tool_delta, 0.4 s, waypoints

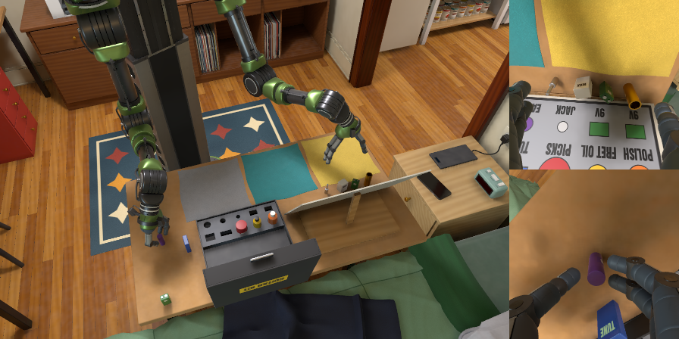R -370 1146 648, 0 100 0, 32 0 95, 29, tips 0 -24 146, 12 22 147, -12 22 146. L 295 1061 926, 5 98 -20, 97 0 26, 126, tips 0 75 145, 12 -74 147, -12 -74 147. Base. Camera 1198, -3 77 63, 100 4 0

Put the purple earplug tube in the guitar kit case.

R500500500500500500487t500508500i500493500m500493500
